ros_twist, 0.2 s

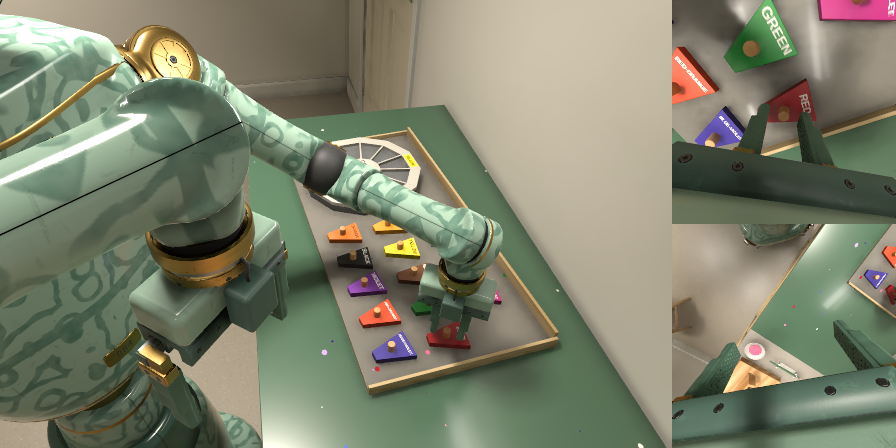R 411 -28 378, 0 0 -100, 0 100 0, 110. L 509 342 45, -1 0 -100, 99 16 -1, 34. Base. Camera 616 -193 749, -39 63 -67, 86 51 -1

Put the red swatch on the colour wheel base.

right_twist: {linear: {x: 0.000, y: 0.000, z: 0.000}, angular: {x: 0.00, y: 0.00, z: 0.00}}
right_gripper: {position: 0.110}
left_twist: {linear: {x: -0.001, y: 0.003, z: -0.036}, angular: {x: 0.00, y: 0.00, z: 0.00}}
left_gripper: {position: 0.034}
cmd_vel: {linear: {x: 0.000, y: 0.000}, angular: {z: 0.00}}
